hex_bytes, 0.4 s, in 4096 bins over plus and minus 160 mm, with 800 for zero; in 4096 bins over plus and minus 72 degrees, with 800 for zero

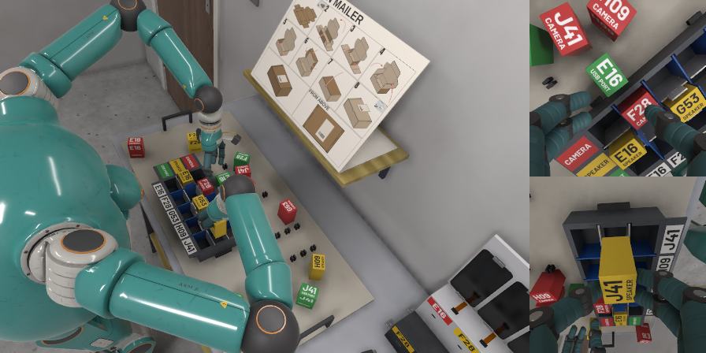R -42 840 574, -21 92 35, -86 0 -51, 28, tips 0 -22 145, 12 23 146, -12 23 146. L -69 873 772, 6 99 -12, -21 -10 -97, 53, tips 0 35 145, 12 -35 147, -12 -34 147. Base. Camera 990, 7 76 65, 100 -10 0

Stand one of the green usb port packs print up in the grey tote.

800800800800800800E668008008008008008008008008009127848D384E76AC4C951800800800800800800800800800800800800
